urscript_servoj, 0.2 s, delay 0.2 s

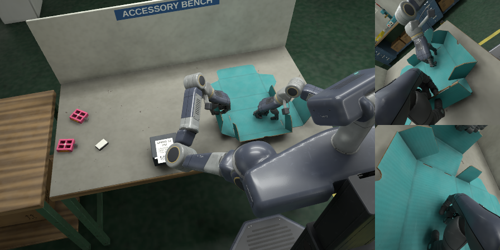R joints 32 56 -81 81 64 -65 -18, 507 -50 2, -6 -12 -99, 47 87 -13, 22, tips 16 22 106, 17 73 108, 6 44 74, -10 40 66, -21 39 59. L joints 41 64 -61 74 86 -93 -63, 516 178 109, 0 5 -100, -1 100 5, 0, tips 18 -35 107, 20 -49 108, 6 -46 72, -9 -40 61, -21 -39 56. Torso joints 545. Base. Camera -312 444 1172, 60 -8 -79, -22 -97 -6
servoj([0.5587, 0.9846, -1.4062, 1.4182, 1.1157, -1.1273, -0.3194]) # right
rq_move(198) # right
set_thumb([0.016, 0.022, 0.106]) # right
set_index([0.017, 0.073, 0.108]) # right
set_middle([0.006, 0.044, 0.074]) # right
set_ring([-0.010, 0.040, 0.066]) # right
set_little([-0.021, 0.039, 0.059]) # right
servoj([0.7092, 1.1096, -1.0633, 1.2923, 1.5020, -1.6166, -1.0955]) # left
rq_move(255) # left
set_thumb([0.018, -0.035, 0.107]) # left
set_index([0.020, -0.049, 0.108]) # left
set_middle([0.006, -0.046, 0.072]) # left
set_ring([-0.009, -0.040, 0.061]) # left
set_little([-0.021, -0.039, 0.056]) # left
set_torso([0.545])
set_base([0.000, 0.000, 0.0000])

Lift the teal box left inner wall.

servoj([0.5493, 0.9806, -1.4244, 1.3955, 1.1087, -1.1413, -0.3232]) # right
rq_move(195) # right
set_thumb([0.016, 0.021, 0.106]) # right
set_index([0.016, 0.073, 0.112]) # right
set_little([-0.021, 0.039, 0.060]) # right
servoj([0.5623, 1.1926, -1.1012, 1.3299, 1.4636, -1.5982, -0.8878]) # left
set_thumb([0.020, -0.055, 0.094]) # left
set_index([0.023, -0.033, 0.094]) # left
set_middle([0.006, -0.046, 0.069]) # left
set_ring([-0.010, -0.041, 0.058]) # left
set_little([-0.021, -0.041, 0.053]) # left
set_torso([0.544])
set_base([0.000, 0.000, -0.0004])
